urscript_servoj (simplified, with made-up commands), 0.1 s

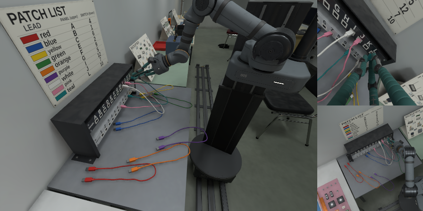R joints -9 107 59 107 -20 -58 115, 261 -565 178, 33 -81 -48, 17 -45 88, 16. Torso joints 823. Base. Camera 843 -49 576, -66 -41 -63, -52 86 -1
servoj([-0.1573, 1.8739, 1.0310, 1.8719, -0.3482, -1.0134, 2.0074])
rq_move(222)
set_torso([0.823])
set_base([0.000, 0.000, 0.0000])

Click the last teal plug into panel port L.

servoj([-0.1483, 1.8621, 1.0367, 1.8559, -0.3492, -1.0088, 2.0107])
rq_move(254)
set_base([0.000, 0.000, 0.0002])
